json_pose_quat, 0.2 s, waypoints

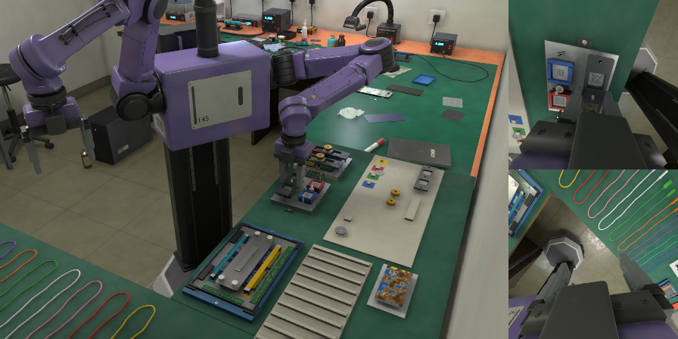R 365 -459 1090, 0 0 -100, 0 -100 0, 94. L 344 114 847, 0 0 -100, -83 -56 0, 40. Base. Camera 1260 -489 1563, -75 40 -53, 47 88 -1
{"right": {"position": [0.365, -0.459, 1.090], "rotation": [0.000, -1.000, 0.000, 0.000], "gripper": 0.094}, "left": {"position": [0.344, 0.114, 0.847], "rotation": [0.001, -0.882, 0.471, 0.001], "gripper": 0.040}, "base": [0.000, 0.000, 0.000]}

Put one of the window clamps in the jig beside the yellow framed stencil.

{"left": {"position": [0.344, 0.114, 0.846], "rotation": [0.000, -0.882, 0.472, 0.002], "gripper": 0.055}}
